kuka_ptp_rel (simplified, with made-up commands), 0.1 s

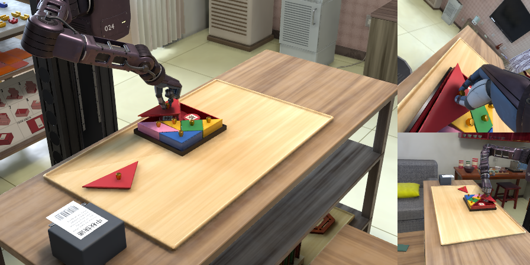R joints 98 52 -119 120 100 -33 -27, 396 -81 80, 0 0 -100, 11 99 0, 3, tips 13 28 104, 14 49 105, 6 38 53, -8 35 48, -18 35 43. Torso joints 614. Base. Camera 1377 -1167 838, -54 68 -51, 79 62 -1

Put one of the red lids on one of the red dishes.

PTP_REL {A1 -0.87, A2 0.23, A3 -0.05, A4 -0.53, A5 0.20, A6 0.67, A7 0.02}
GRIP(0.0)
